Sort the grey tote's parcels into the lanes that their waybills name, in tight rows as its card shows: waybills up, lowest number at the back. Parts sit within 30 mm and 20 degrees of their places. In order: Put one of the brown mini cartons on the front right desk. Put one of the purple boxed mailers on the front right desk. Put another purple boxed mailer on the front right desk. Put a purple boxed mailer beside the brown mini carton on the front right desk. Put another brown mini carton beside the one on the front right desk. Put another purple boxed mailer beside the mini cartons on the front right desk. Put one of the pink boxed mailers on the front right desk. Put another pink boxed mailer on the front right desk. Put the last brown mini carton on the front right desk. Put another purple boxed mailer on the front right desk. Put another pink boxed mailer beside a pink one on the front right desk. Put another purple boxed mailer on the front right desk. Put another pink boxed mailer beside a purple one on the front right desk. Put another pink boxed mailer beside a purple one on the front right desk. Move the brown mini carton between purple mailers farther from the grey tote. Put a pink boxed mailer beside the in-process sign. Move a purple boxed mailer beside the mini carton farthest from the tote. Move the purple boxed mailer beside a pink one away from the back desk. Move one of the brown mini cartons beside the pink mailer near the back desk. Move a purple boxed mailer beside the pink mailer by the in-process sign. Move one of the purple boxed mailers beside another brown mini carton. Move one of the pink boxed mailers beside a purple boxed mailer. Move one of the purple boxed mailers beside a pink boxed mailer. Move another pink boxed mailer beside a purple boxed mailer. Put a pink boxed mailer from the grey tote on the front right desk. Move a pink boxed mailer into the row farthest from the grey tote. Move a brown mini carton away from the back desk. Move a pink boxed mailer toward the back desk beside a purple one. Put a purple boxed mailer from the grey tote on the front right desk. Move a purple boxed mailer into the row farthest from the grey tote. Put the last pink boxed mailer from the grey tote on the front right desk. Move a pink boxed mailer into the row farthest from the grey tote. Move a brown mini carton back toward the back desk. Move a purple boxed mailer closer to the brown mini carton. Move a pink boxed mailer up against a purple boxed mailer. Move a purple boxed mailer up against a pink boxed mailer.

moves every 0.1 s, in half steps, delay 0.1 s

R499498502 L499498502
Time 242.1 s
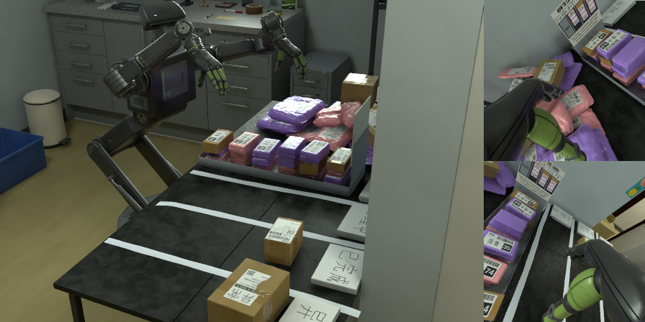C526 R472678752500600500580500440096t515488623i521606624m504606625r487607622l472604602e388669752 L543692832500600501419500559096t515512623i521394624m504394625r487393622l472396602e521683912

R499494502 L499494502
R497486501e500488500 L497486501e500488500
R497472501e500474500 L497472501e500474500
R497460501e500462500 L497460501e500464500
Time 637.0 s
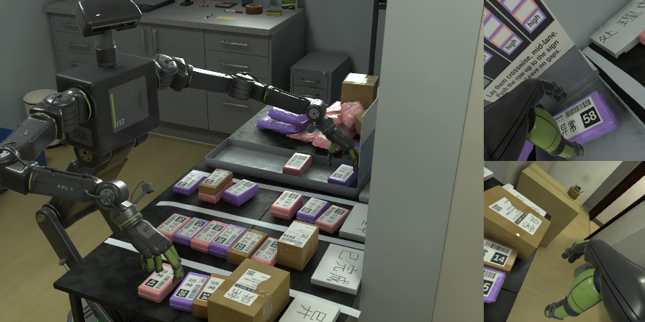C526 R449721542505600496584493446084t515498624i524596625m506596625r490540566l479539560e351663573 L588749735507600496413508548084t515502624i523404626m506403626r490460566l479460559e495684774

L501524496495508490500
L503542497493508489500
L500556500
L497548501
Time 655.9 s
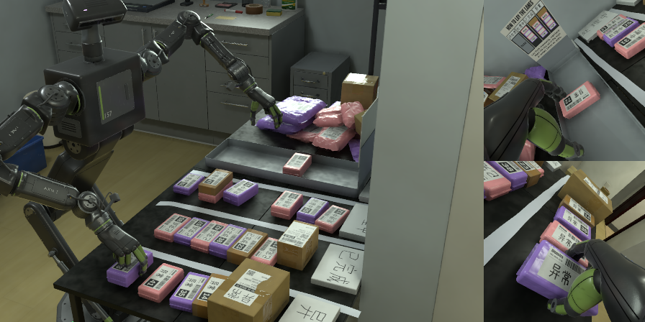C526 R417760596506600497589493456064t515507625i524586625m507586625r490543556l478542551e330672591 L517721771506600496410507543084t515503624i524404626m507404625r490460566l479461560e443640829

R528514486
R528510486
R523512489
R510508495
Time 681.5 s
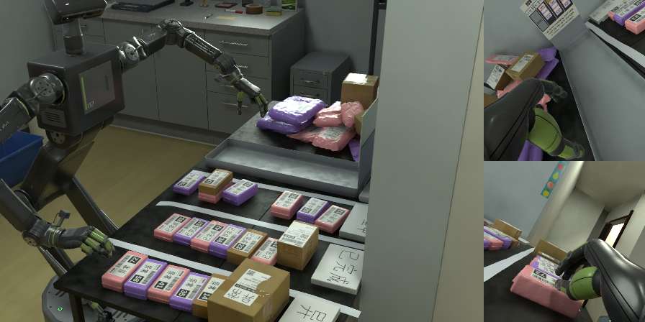C526 R400750604576563486558424472000t515541625i524556625m506554625r490540566l479539559e312674612 L504721798506600497407507537085t515503624i524404625m506403625r490460566l478461559e422653854

R498468499t500467500i500529500m500530500 L476510441500502500500
R499460502t500465500i500529501m500531501 L466514416
R500456500499500502500t500476499i500525500m500523500 L460516402500502500500
R503464499503500510500i500514499m500514499 L458516396500502500500
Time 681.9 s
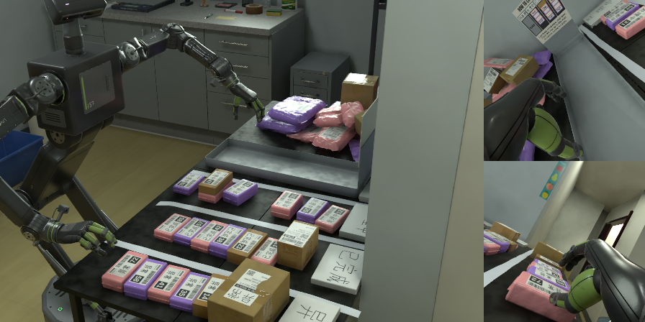C526 R400743604576563486558424472067t515505625i524587626m507587626r490540566l479539559e308668613 L498724784506600497408507538085t515503624i524404625m506403625r490460566l478461559e427662852

R507472498504502518500 L458518396500502500500
R510472497506504525500 L459522399500502500500
R510468497508504532500 L459526399500504500500
R511466498507504534500 L459530399
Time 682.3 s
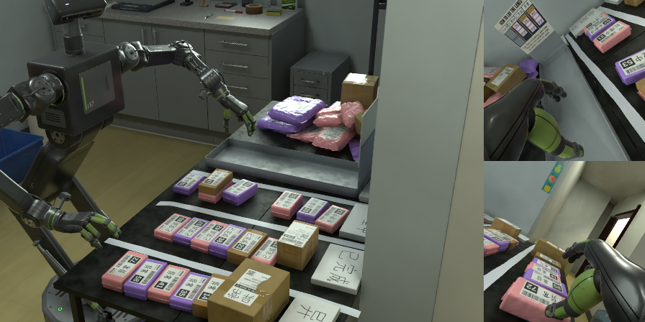C526 R401737603562577487571437467084t515497624i524596625m507596625r490540566l479539559e302660615 L489729758506600497409507540085t515503624i524404625m506403625r490460566l478461559e436681842

R511466498508502532500 L459530403
R509472499507502528500 L465526418500502500500e527560433
R506476500505502523500 L472522433
R508478503504502520500 L476520441500502500500
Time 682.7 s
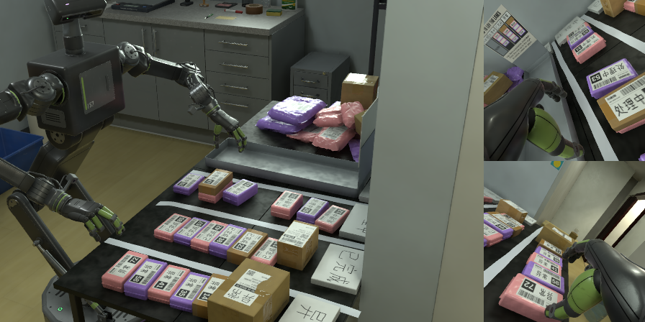C526 R403731602544589490581455463084t515497624i524596625m507596625r490540566l479539559e299656616 L481735740506600497409507541085t515503624i524404625m506403625r490460566l478461559e442695828

R508478501504502518500 L475520443
R509478499505502521500 L475520443500502500500
R507478498505502521500 L473520442
R508478501505502523500e515488493 L475520443e505522468
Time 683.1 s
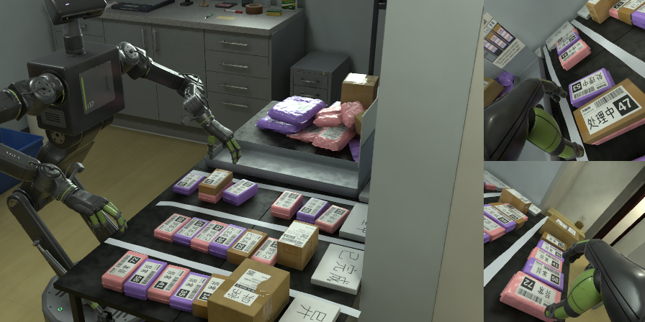C526 R404727602530595492586469460084t515497624i524596625m507596625r490540566l479539559e301653616 L476739727506600497410507542085t515503624i524404625m506403625r490460566l478461559e444704815

R511474499504504527500e520496490 L475520445500502500500e504528444
R511474499505504527500 L480516453
R510476501506502525500 L486510474
R508476503505500521500
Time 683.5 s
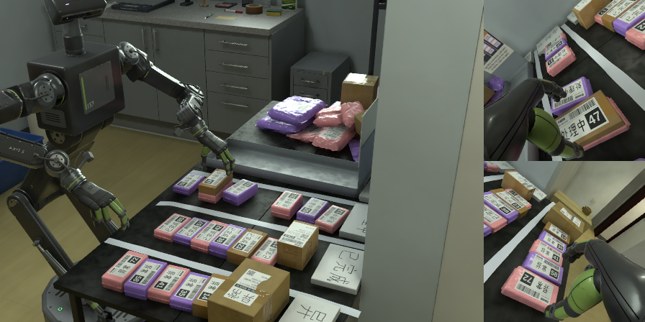C526 R406723601511599496589488457084t515497624i524596625m507596625r490540566l479539559e304656614 L472743717506600497410507543085t515503624i524404625m506403625r490460566l478461559e444709806

R502486505
hold
L499498502
hold
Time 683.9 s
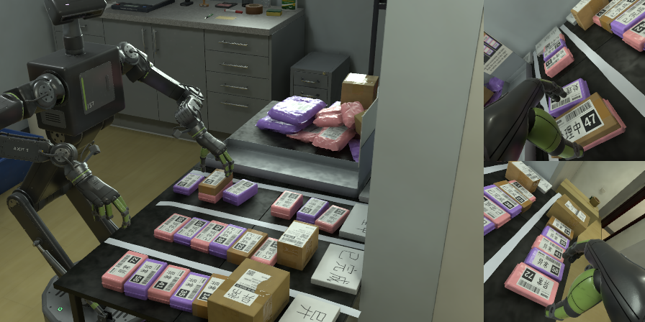C526 R406721601506600497590493457084t515497624i524596625m507596625r490540566l479539559e306659613 L472743717506600497410507543085t515503624i524404625m506403625r490460566l478461559e444709806

hold
hold
R501496504 L501498504
L502498505
R501496504
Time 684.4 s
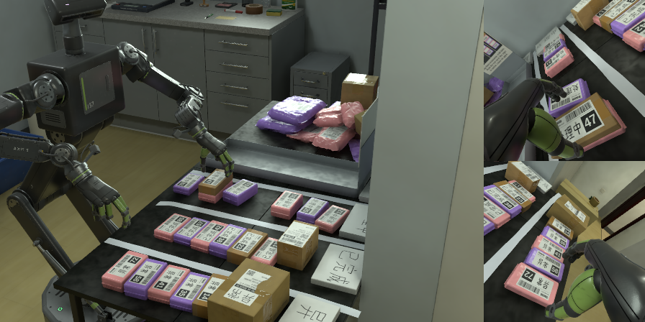C526 R406721601506600497590493457084t515497624i524596625m507596625r490540566l479539559e306659613 L472743717506600497410507543085t515503624i524404625m506403625r490460566l478461559e444709806

hold
hold
L497518503
L497540503
L496546505
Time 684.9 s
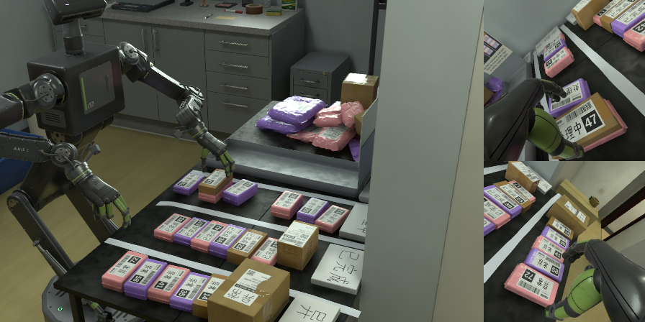C526 R406721601506600497590493457084t515497624i524596625m507596625r490540566l479539559e306659613 L472747717506600497410507543085t515503624i524404625m506403625r490460566l478461559e443710807

L496540505499502497500
L497522503
hold
L499498502
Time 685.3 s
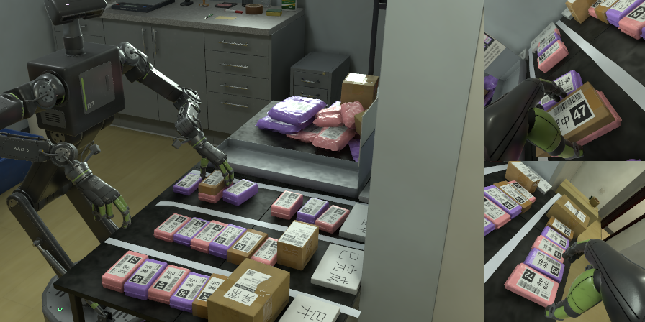C526 R406721602506600497590493457084t515497624i524596625m507596625r490540566l479539559e306659613 L472753718507600497410508544085t515503624i524404625m506403625r490460566l478461559e441712808

hold
Lt500494500i500505500m500505500
hold
Lt500495500m500505500
Lt500495500i500504500m500505500
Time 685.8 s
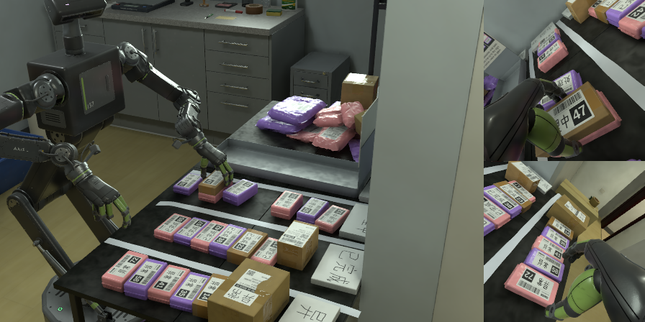C526 R406721602506600497590493457084t515497624i524596625m507596625r490540566l479539559e306659613 L472753718507600497410508544074t515498624i524408625m506408625r490460566l478461559e441712808

Lt500495500i500505500m500505500
Lt500495500m500505500
Lt500495500i500505500m500505500
Lt501500500i500505500m500501500
Lt501488500i500505500m500505499r500500499l501500499
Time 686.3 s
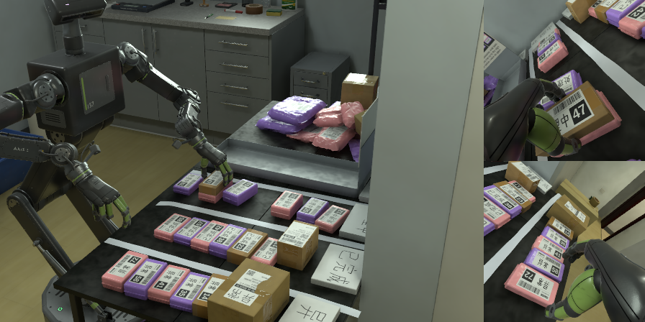C526 R406721601506600497590493457084t515497624i524596625m507596625r490540566l479539559e306659613 L472753718507600497410508544066t515495624i524414625m506413625r490460566l478461559e441712808

Lt501475498i499510500m500511499r500500497l501500497
Lt502464494i499515499m500516497
Li499516499r500500497
L499494502t502465493i499518498m499518496r500500497l501500498
L502468501l501499498
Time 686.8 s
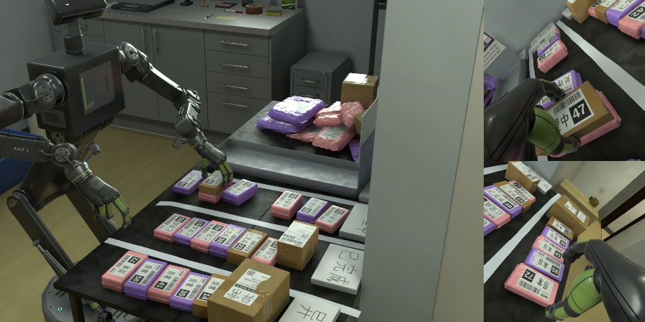C526 R406721601506600497590493457084t515497624i524596625m507596625r490540566l479539559e306659613 L472753718507600497410508544062t515491624i524414625m507414625r491460562l479461556e441712808

L512442496r500500497l500499498
L544444482r500500497l500500498
L574460464e537474455
L593476456499498502500m500517497r499499498l500499498
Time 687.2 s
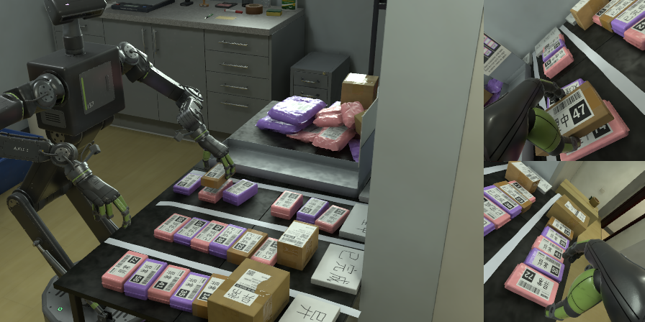C526 R406721602506600497590493457084t515497624i524596625m507596625r490540566l479539559e306659613 L478744715507600497411508544062t515491624i524414625m506414625r491460559l479460554e446708802

L598488456
L598498456
L598504456r500499499l500499499
L590522459
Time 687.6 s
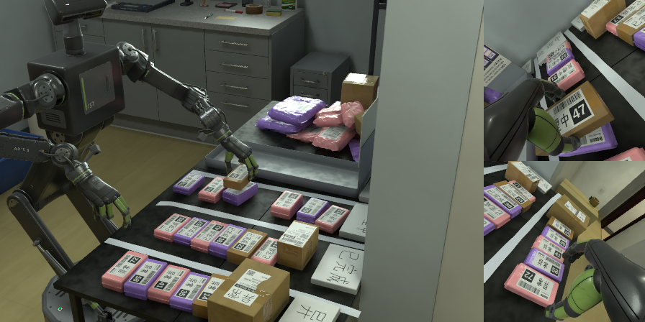C526 R406721601506600497590493457084t515497624i524596625m507596625r490540566l479539559e306659613 L499742704506600497410506543062t515491624i524414625m507414625r490459558l479459552e452704788

L576540465
L544558482r500499499l500500499
L514562496e490512480
L499544504e493510495
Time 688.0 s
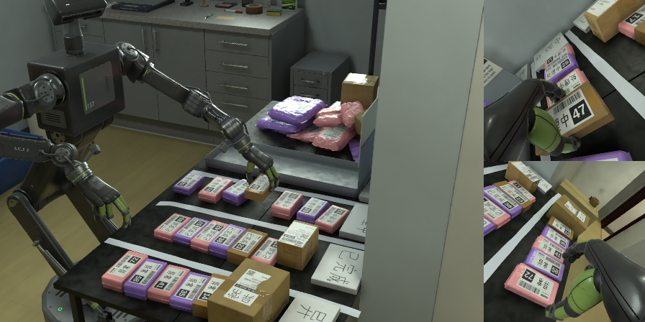C526 R406721601506600497590493457084t515497624i524596625m507596625r490540566l479539559e306659613 L513752698506600497410506543062t515491624i524414625m507414625r490458556l478458551e452704778

hold
hold
hold
L504516499
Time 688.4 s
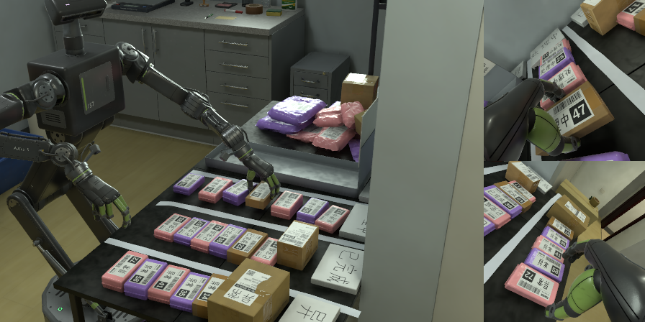C526 R406721602506600497590493457084t515497624i524596625m507596625r490540566l479539559e306659613 L513755698507600497410507543062t515491624i524414625m507414625r490458556l478459551e451704778

L510532497
L515532494
L517522493
L512508496
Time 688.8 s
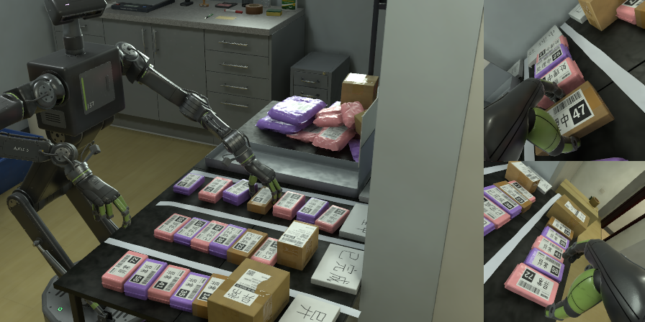C526 R406721601506600497590493457084t515497624i524596625m507596625r490540566l479539559e306659613 L516761696507600497410507543062t514492624i524415625m507414625r490458556l478459551e450704773

Lt504465493r500499499
hold
hold
L501500503t502482499i499508500m499509499
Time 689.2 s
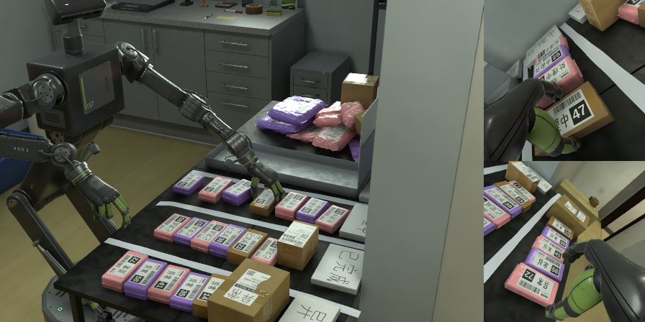C526 R406721602506600497590493457084t515497624i524596625m507596625r490540566l479539559e306659613 L517761696507600497410508543062t514492624i524415625m507415625r490457555l478459551e451704773

L499496504t499500500i499500500m500500501r500501500
L499496504t499502500i500498500m500498500
L499492504t500504500i500496500m500496500
L499472504t500510500i500490500m500490500r500501502l500501501
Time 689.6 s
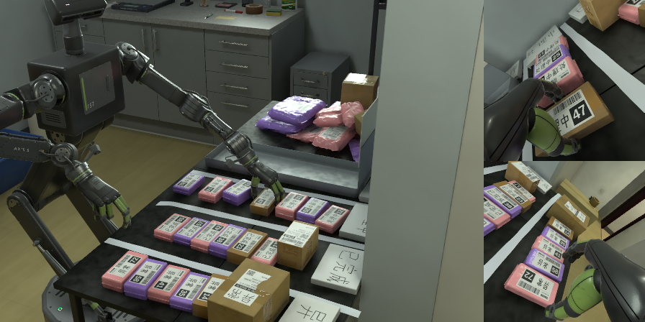C526 R406721601506600497590493457084t515497624i524596625m507596625r490540566l479539559e306659613 L517760696507600497410507543069t514496624i524411625m507412625r490458556l478459551e451704773

L499446504t501511500i500489500m500487500r500501504l501502505
L491424507500502500500t501506500i500494500m500492500r500501507l500501504
L478420514500506500500m500499500r500501506l500501503
L455440531500512500500t500498500i500501500l501501504
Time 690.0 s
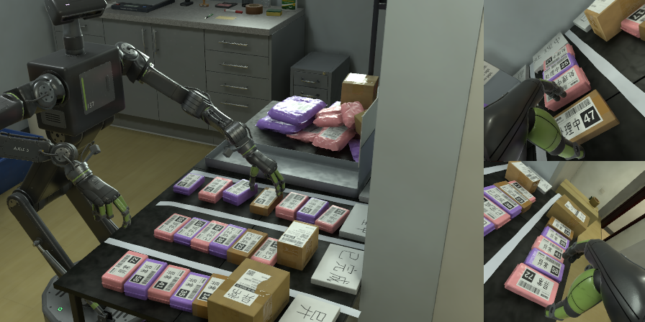C526 R406721601506600497590493457084t515497624i524596625m507596625r490540566l479539559e306659613 L514745698507600496411508546086t515504624i524403625m507402626r491460563l478460555e453701779

L431470546500518500500r500500502l501501504e499502582
L420492553499522502500r500500502l501500504
L421504551499522502500
L438522540501516503500r500500502
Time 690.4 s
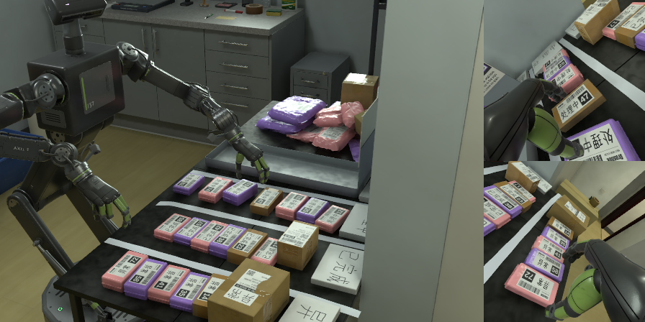C526 R406721602506600497590493457084t515497624i524596625m507596625r490540566l479539559e306659613 L499743707507600495418508557084t515503624i524404625m507403626r491460565l479461559e451703797

L462532525501510503500
L481524512499506502500
hold
L499500502
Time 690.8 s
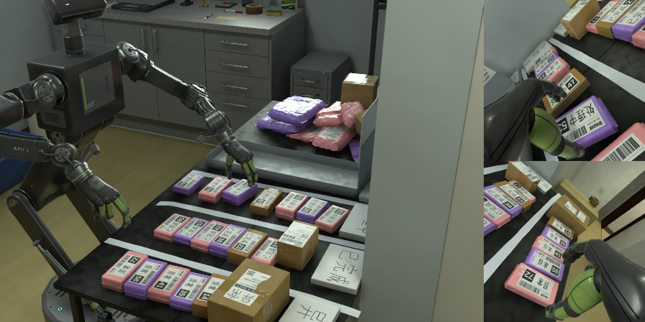C526 R406721601506600497590493457084t515497624i524596625m507596625r490540566l479539559e306659613 L494748710506600495421508561084t515503624i524404625m507403626r491460566l479461560e449705801

hold
L499502502m500499500
L499522502t500494501i500503501m500502500r500500499l500500499
L499544502t500498500i500502500r499500500l500501500
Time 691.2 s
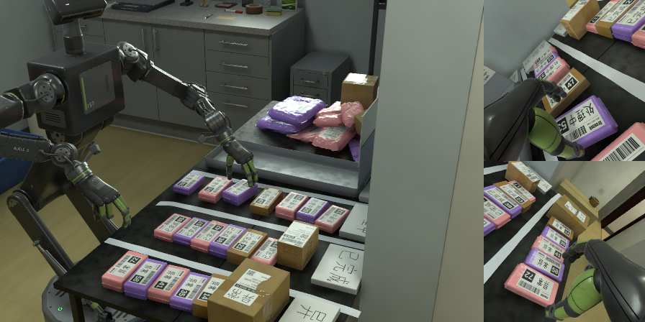C526 R406721602506600497590493457084t515497624i524596625m507596625r490540566l479539559e306659613 L494752710506600495421507561081t515500625i524405626m507404626r491460566l479461559e448705801

L499554502t500493501i500503501m500503500r500500499l500500499
L499548502501500498500t500486501i500506501m500507500r500500497l500500498
L499528502t500498500i500500499m500501500r500500501l500499500
Lt500494500i500502500m500503500r500500499l500500499
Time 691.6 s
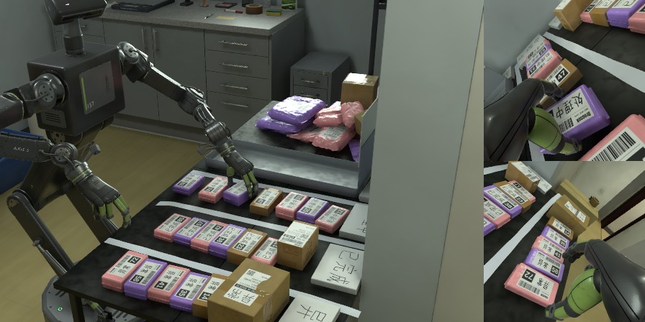C526 R406721602506600497590493457084t515497624i524596625m507596625r490540566l479539559e306659613 L494760710506600496421508561070t515494625i524408626m507408626r490460565l479461559e446709800

Lt500509499i500497499m500497500r500500502l500500502
hold
hold
L499476502t500502500
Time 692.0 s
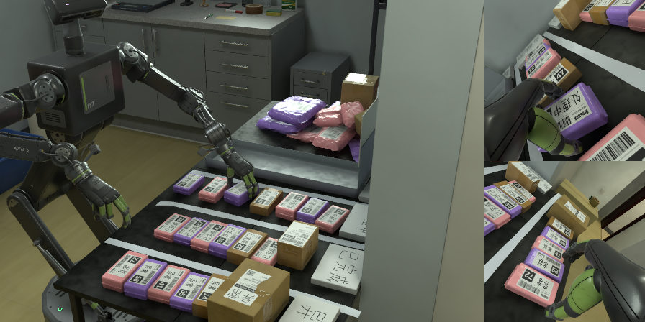C526 R406721602506600497590493457084t515497624i524596625m507596625r490540566l479539559e306659613 L494760710506600496421507561080t515501625i524406625m507406626r490460566l478461560e446709800

L499448502
L499438502e519474507
L497446503
L499466504
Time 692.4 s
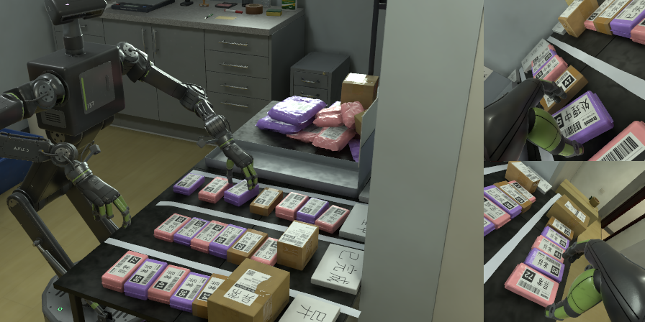C526 R406721602506600497590493457084t515497624i524596625m507596625r490540566l479539559e306659613 L494748710507600496421508561079t515500625i524406625m507406626r490460566l478461560e449705801

L499486502
hold
hold
L505520498
